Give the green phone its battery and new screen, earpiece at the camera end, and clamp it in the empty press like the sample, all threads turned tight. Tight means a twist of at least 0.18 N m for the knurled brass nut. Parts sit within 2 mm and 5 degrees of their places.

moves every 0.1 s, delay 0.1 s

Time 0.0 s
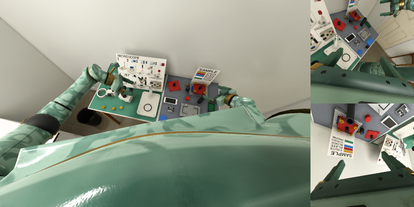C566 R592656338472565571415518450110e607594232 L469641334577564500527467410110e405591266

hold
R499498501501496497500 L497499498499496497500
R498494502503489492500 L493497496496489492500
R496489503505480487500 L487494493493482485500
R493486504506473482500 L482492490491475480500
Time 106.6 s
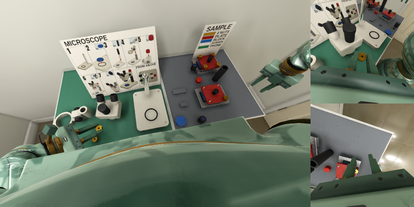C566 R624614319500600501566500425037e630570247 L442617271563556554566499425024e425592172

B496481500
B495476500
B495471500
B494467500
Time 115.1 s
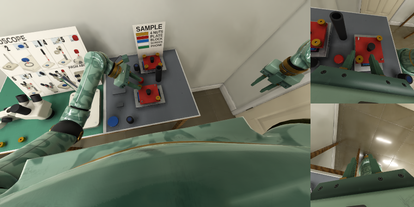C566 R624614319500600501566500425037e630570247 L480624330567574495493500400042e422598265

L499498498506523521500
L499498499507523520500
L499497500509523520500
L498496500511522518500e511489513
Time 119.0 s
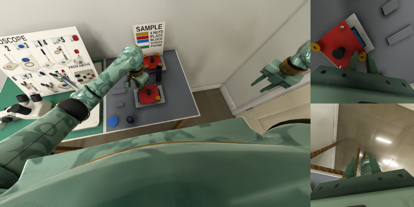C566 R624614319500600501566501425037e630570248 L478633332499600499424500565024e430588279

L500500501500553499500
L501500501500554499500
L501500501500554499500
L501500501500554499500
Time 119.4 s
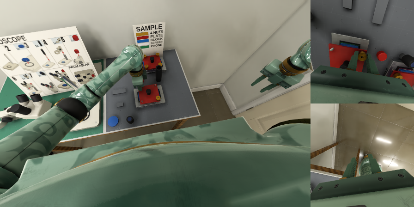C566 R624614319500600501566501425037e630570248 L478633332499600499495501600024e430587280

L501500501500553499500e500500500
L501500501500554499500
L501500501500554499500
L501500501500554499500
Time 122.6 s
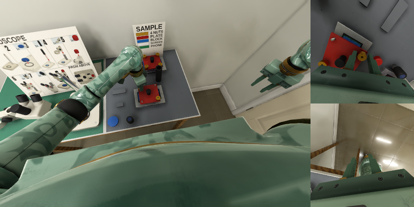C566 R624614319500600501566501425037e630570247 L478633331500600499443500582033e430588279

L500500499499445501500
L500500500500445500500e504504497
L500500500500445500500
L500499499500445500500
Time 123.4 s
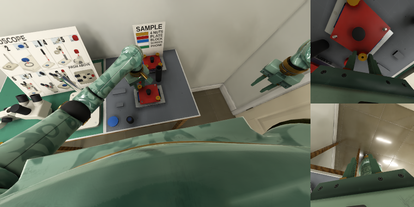C566 R624614319500600501566501425037e630570247 L478633331499600499425499434033e432589278

L500499499500449500500
L499499499500467500500
L499500500
L500500500
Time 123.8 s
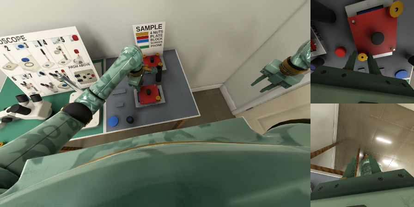C566 R624614319500600501566501425037e630570247 L478633331500600499475499403033e433590277

hold
hold
hold
L500499500500523500467
L500500500500546500500
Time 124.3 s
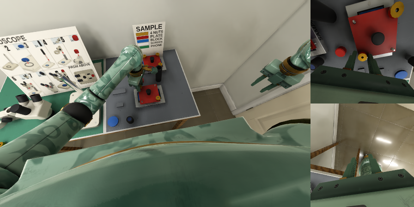C566 R624614319500600501566501425037e630570247 L478633331500600499470499404033e433590277

L499500500500554500500
L499500499500555500500
L500499499500556499500e499499500
L500499500500556499500
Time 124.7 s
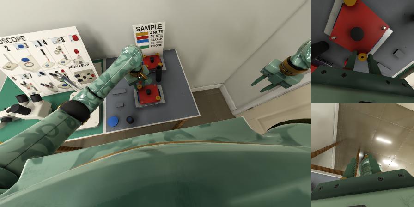C566 R624614319500600501566501425037e630570247 L478633331499600499410499456029e431589278

L501500500501555499500
L501500500501556499500
L500500500500555500500
L500499500500555500500
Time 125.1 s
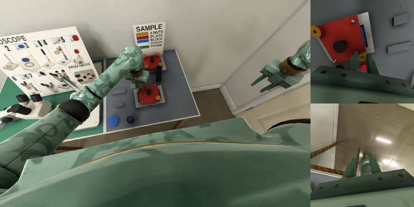C566 R624614319500600501566501425037e630570248 L478633332499600499407500537024e431588279

L500499500500556499500e499500500
L500500500500556499500
L500500500500555499500
L500500500500554499500
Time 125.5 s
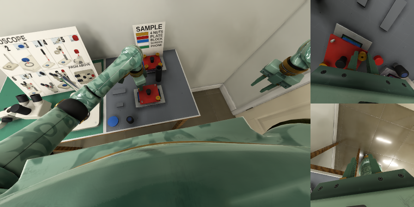C566 R624614319500600501566501425037e630570248 L478633331499600499465501594024e430588279

L500500500500556499500
L500499500500556500500
L500499500500556500500e500500500
L500499500500555499500
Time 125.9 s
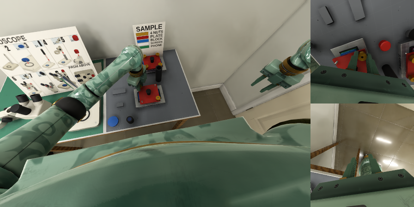C566 R624614319500600501566501425037e630570247 L478633331499600499546501589024e429586280

L500499501500556499500
L500499501500556500500
L500499501501555500500
L500499501501556499500
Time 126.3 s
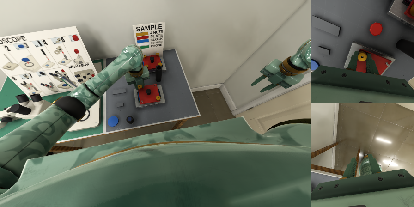C566 R624614319500600501566501425037e630570248 L478633331499600499599501516024e428586280

L500499501501556499500
L501499501501555499500e501501499
L501499501500555499500
L501499501500556499500
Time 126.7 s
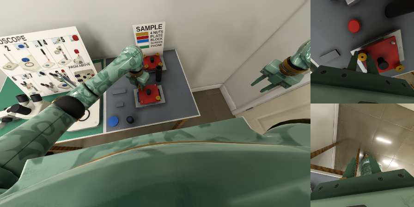C566 R624614319500600501566501425037e630570248 L478633331499600499583500445024e428585281

L501499501500555499500
L501499500500548499510
L501499500500509499509
L500500500500467499500e501503498
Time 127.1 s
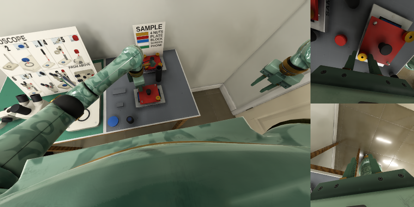C566 R624614319500600501566501425037e630570247 L478633331499600499528500404034e428585281

L500500500500448499500
L500500499500444500500
L500500500500444501500
L500500500500444501500
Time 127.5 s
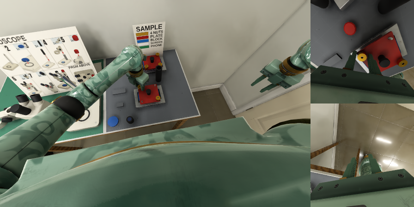C566 R624614319500600501566501425037e630570247 L478633331500600499586500450033e428585280

L500499499500445500500e502503498
L500499499500445500500
L500500500500444500500
L500499500500444500500
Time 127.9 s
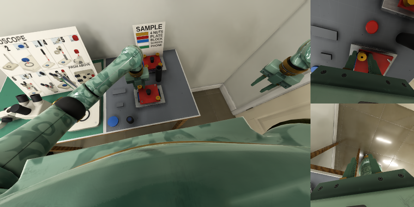C566 R624614319500600501566501425037e630570247 L478633331500600499595501530033e428586280

L500499500499445500500
L500500500499444501500e503503498
L500500499500445501500
L500500499500445501500
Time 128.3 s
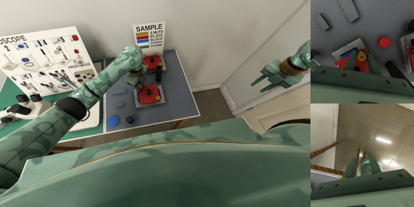C566 R624614319500600501566501425037e630570247 L478633331500600499541501591033e429586280

L499499500500445500500
L500499500500444500500
L500500499500445500500e504503497
L500500499500445500500
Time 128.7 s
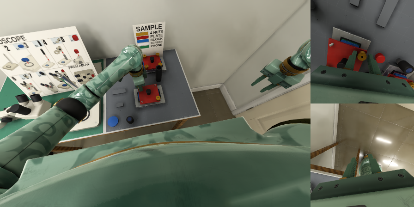C566 R624614319500600501566500425037e630570247 L478633331500600499460500592033e429587279

L500499500499444500500
L499500500499445501500
L499500500500444501500
L500500499500444500500
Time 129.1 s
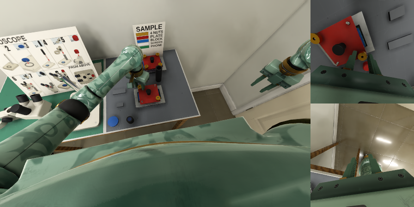C566 R624614319500600501566501425037e630570247 L478633331499600499402499521033e431588279

L500499499500445500500e504505497
L500499500500445500500
L500500500500444500500
L500499500500445500500
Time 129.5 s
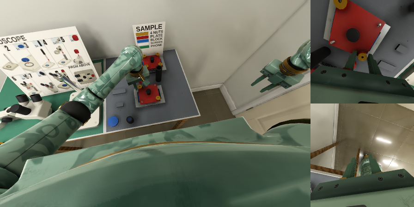C566 R624614319500600501566501425037e630570247 L478633331500600499413499450033e432589278

L500499499500445501500
L500500499500449501500
L500500500500468500500
L500500500500488500500
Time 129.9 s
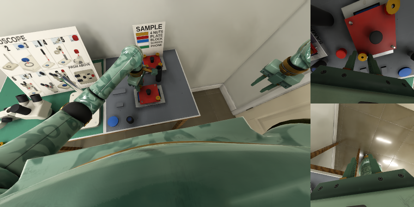C566 R624614319500600501566501425037e630570247 L478633331499600499472499404033e433590277

L500499500500498500500
hold
L499499500500504500467
L499500499500522500500
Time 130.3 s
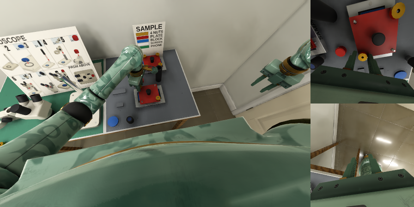C566 R624614319500600501566501425037e630570247 L478633331499600499474499403025e433590277

L500500500500541499500e499500500
L500500500500551499500
L500500501501552499500
L500500501501552499500
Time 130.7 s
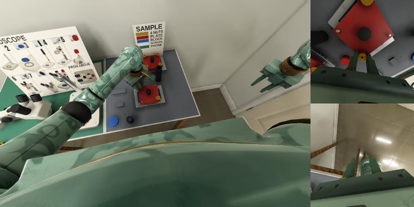C566 R624614319500600501566501425037e630570247 L478633331499600499425499434024e432590278

L500500501501552499500
L500500501501552499500
L500500501500552499500
L500500501500553499500e500500500
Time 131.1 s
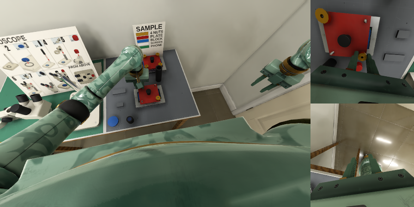C566 R624614319500600501566501425037e630570248 L478633331499600499400499506024e431588279

L501500501500553499500
L501500501500552499500
L501500501500552499500
L501500501500552498500
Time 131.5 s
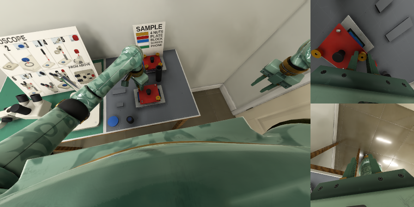C566 R624614319500600501566501425037e630570248 L478633331499600499434500575024e430588279

L501500501500552498500
L501500500500552499500
L501500500500552499500
L501500500500552499500e501500500
